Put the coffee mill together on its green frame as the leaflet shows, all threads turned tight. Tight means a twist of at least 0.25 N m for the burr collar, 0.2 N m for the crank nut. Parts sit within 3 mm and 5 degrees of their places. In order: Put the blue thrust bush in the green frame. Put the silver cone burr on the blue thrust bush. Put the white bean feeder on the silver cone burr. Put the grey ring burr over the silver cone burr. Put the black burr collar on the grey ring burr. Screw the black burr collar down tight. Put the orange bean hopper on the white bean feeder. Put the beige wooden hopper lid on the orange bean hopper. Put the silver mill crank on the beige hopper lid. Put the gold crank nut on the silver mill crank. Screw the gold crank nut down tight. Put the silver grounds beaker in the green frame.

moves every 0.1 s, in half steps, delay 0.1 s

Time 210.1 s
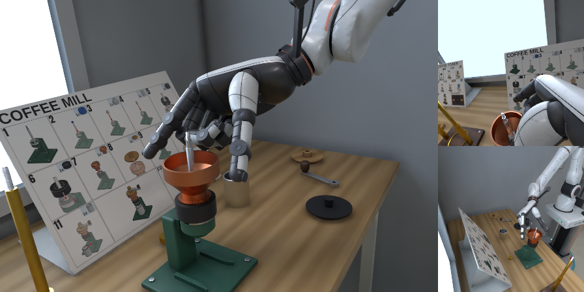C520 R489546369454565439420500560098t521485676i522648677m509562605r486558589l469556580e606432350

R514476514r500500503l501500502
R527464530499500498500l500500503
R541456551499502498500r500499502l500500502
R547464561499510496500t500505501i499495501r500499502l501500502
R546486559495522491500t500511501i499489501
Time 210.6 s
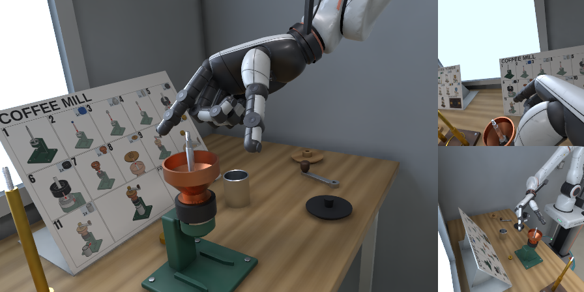C520 R496538378453565440422501562099t521485675i522648677m509562606r486558593l469556584e612431348

R542504553493530488500t500512501i500490501
R538510550495532487500t500513500i500489500
R538514548495534487500t500512500i500488500
R538516548495536487500t500512500i500487500
R540518547495536487500t500513500i500487500
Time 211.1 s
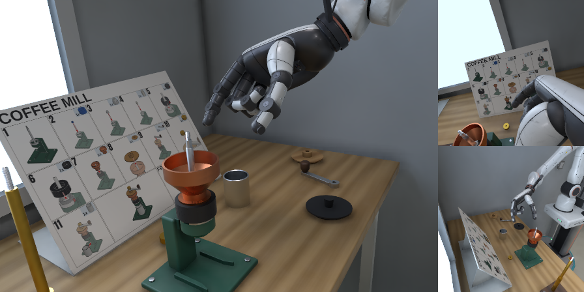C520 R507540392444567451444513582068t522505677i521627678m509562606r486557594l470556585e621429343

R538518548496534489500t500511500i500487499
R538522550496536489500t500510499i500488492
R538522548494536490500t500509494i501488484
R537524546494536490500t500510487i502488481
R536526548496536489500t500508485i501495490
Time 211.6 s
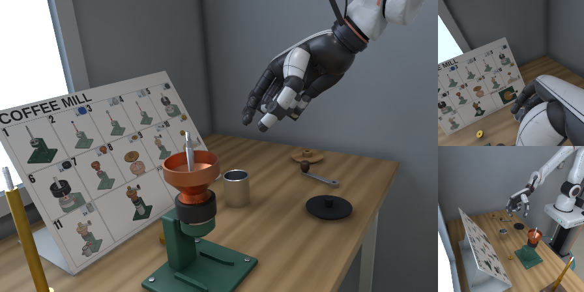C520 R517545406437570467475522594039t522523673i522605665m509562606r486557594l470556585e624429340

R536528548496536491500t500503492i501497495
R536528548496536491500t501505490i500498498
R532526539496532491500t501505493
R520516524500522494500i500499500
R511510513500512496500t501502499
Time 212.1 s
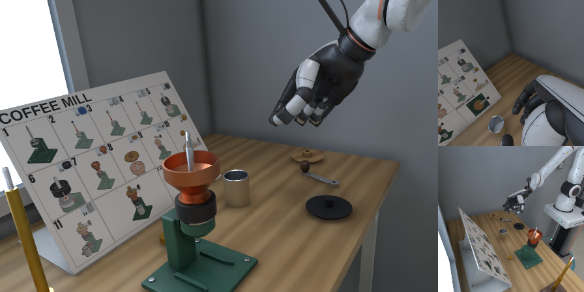C520 R526552419434573483506527596026t523533655i524599656m509562606r486557594l470556585e623429341

R507508512501508497500t500500502i500497499m500500499r500500499l500500499
R508508514501510497500t500499500i500499500m499500500r500500499l500499500
R509508512499510498500t500501499m500500501r500499500
R510506509499508498500m500500501r500500501
R511506511499508496500i500501500l500501500
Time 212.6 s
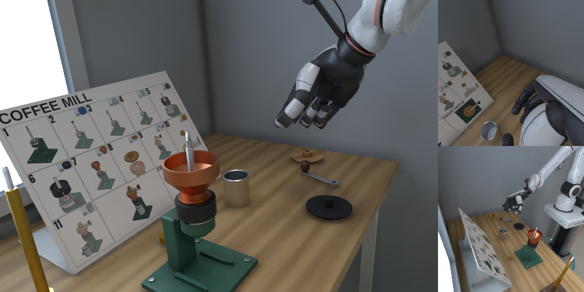C520 R528555423434575489515527595024t523534655i524598656m509562606r486557594l470555585e622429342

R513510517499512496500
R522518530500524494500
R531526542499532492500
R535532547501536491500
R536532550502538493500
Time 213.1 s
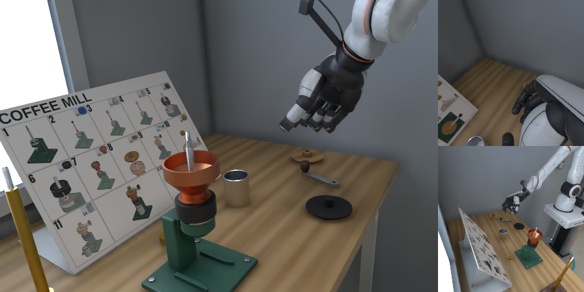C520 R534560431437578501536527589024t523535654i524599656m509562606r486557594l469556585e618429345

R536532550503538492500
R536532550505538492500
R535532551507536491500
R535534551509536490500
R535534553512536491500
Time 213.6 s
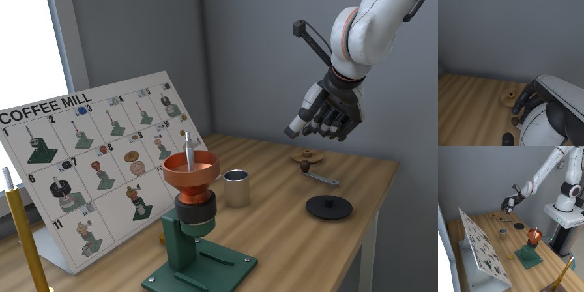C520 R545569446448582524565520573024t523535654i524599656m509562606r486557594l469556585e608433355

R535534551512536491500
R535534551513536491500
R535534551516534492500
R534534549518532491500
R530532544516530492500
